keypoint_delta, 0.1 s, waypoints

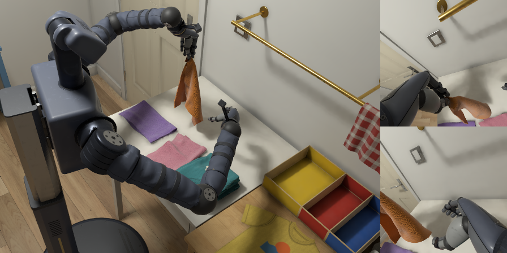R 177 1092 1220, -52 57 64, 78 0 63, 65, tips 15 7 124, 21 86 126, 4 86 125, -13 87 121, -28 89 109. L 53 911 1372, 7 99 -10, -54 -5 -84, 0, tips 13 -36 125, 22 -50 126, 4 -49 126, -13 -46 122, -28 -49 109. Base. Camera 2095, 4 69 72, 100 -6 0

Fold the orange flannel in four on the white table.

R500499500496501497503501503t500499500i500500500m500501500r500500500l501499500 L493501509507495483500498486t505470487i497518492m500507495r500500500l500500500 B500500500
